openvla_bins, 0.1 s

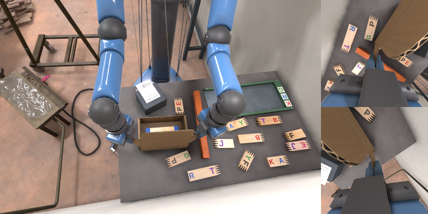R -117 121 649, 15 49 86, -31 85 -43, 6. L 153 104 667, -20 51 84, -47 -80 38, 6. Base. Camera 1662, 3 -43 -90

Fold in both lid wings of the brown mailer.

129 126 129 127 134 141 10 127 126 129 128 122 115 10 128 128 128
